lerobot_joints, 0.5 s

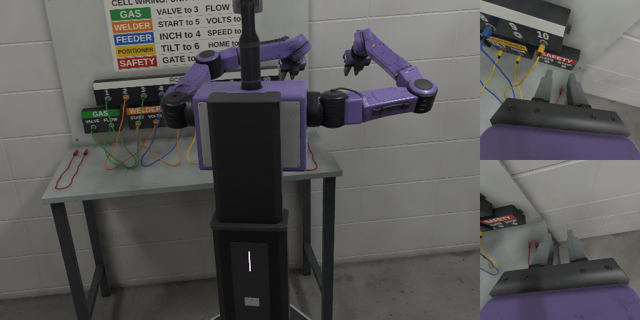R joints 88 75 114 109 59 81 -3, 586 -327 1099, 68 18 -71, 25 -97 -1, 30. L joints 106 -5 92 72 16 125 48, 578 -74 1085, 66 26 -71, 35 -94 -1, 30. Torso joints 701. Base. Camera -1446 -211 1628, 90 16 -41, 15 -99 -6
{"right_j1.pos": 87.9, "right_j2.pos": 74.8, "right_j3.pos": 113.9, "right_j4.pos": 108.6, "right_j5.pos": 58.5, "right_j6.pos": 81.2, "right_j7.pos": -2.5, "right_grip.pos": 31, "left_j1.pos": 105.6, "left_j2.pos": -4.9, "left_j3.pos": 92.1, "left_j4.pos": 72.3, "left_j5.pos": 15.5, "left_j6.pos": 125.1, "left_j7.pos": 48.0, "left_grip.pos": 32, "t1.pos": 701.0, "forward.pos": 0.0, "left.pos": 0.0, "turn_left.pos": 0.0}

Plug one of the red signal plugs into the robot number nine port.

{"right_j1.pos": 88.9, "right_j2.pos": 74.6, "right_j3.pos": 113.5, "right_j4.pos": 101.4, "right_j5.pos": 61.5, "right_j6.pos": 80.8, "right_j7.pos": -9.6, "right_grip.pos": 31, "left_j1.pos": 96.8, "left_j2.pos": -12.5, "left_j3.pos": 91.2, "left_j4.pos": 63.0, "left_j5.pos": 10.9, "left_j6.pos": 119.0, "left_j7.pos": 52.0, "left_grip.pos": 32, "t1.pos": 700.9, "forward.pos": 0.2, "left.pos": 0.0, "turn_left.pos": 0.0}
